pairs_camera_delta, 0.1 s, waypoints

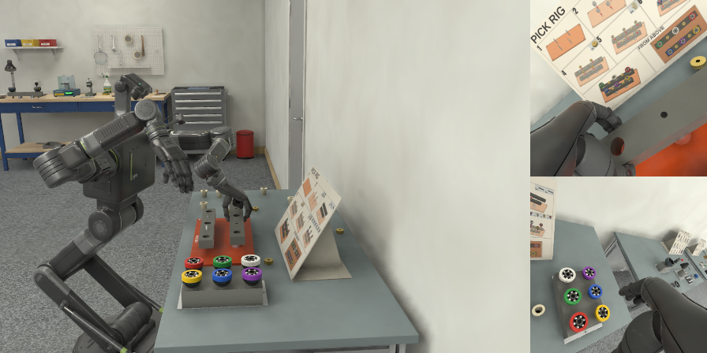R -254 20 1400, 0 96 27, 72 18 -67, 96, tips 15 -12 123, 21 106 124, 4 106 125, -13 107 122, -28 104 102. L -105 153 1788, 1 96 28, -100 3 -7, 44, tips 15 -17 125, 24 -75 126, 6 -75 126, -10 -43 56, -22 -42 51. Base. Camera 706, -1 -97 -26

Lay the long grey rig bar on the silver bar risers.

R: position x=+0 y=+0 z=+0 rotation rx=-0.5 ry=-0.6 rz=-0.3 | L: position x=+0 y=+7 z=+2 rotation rx=-0.7 ry=+0.2 rz=+0.3 grip=-14 thumb thumb_x=+3 thumb_y=-33 thumb_z=-9 index index_x=-1 index_y=+17 index_z=-3 middle middle_x=-1 middle_y=+18 middle_z=-6 ring ring_x=+1 ring_y=+0 ring_z=+0 little little_x=+0 little_y=+0 little_z=+0 | base forward=+0 left=+0 turn_left=+0.0
